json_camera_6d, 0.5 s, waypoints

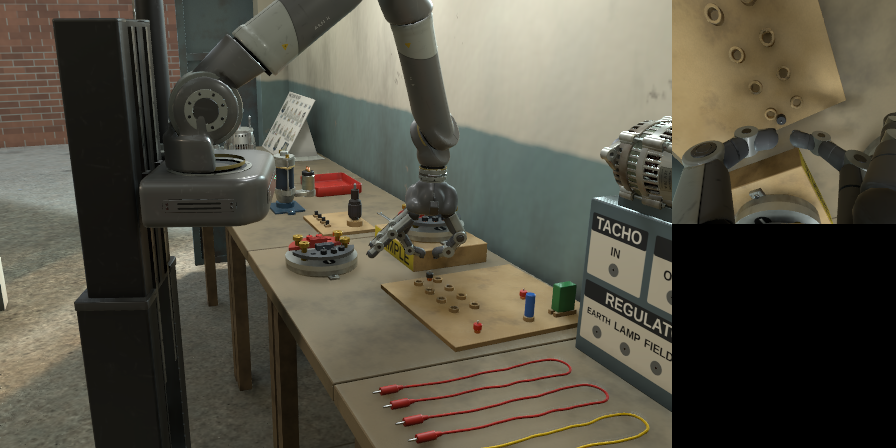R 207 72 1428, 0 96 29, -99 -4 13, 13, tips 0 -19 157, 30 125 157, 0 17 160, -30 125 157. Base. Camera 1353, -1 -96 -29
{"arm": {"position": [0.207, 0.072, 1.428], "rotation": [-0.136, 0.291, -0.947, -0.991, -0.044, 0.129], "gripper": 0.013, "thumb": [0.000, -0.019, 0.157], "index": [0.030, 0.125, 0.157], "middle": [0.000, 0.017, 0.160], "ring": [-0.030, 0.125, 0.157]}, "base": [0.000, 0.000, 0.000]}

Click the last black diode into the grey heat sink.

{"arm": {"position": [0.209, 0.086, 1.432], "rotation": [-0.137, 0.290, -0.947, -0.991, -0.034, 0.133], "gripper": 0.013, "thumb": [0.000, -0.020, 0.157], "index": [0.030, 0.125, 0.157], "middle": [0.000, 0.018, 0.160], "ring": [-0.030, 0.125, 0.156]}, "base": [0.000, 0.000, 0.000]}
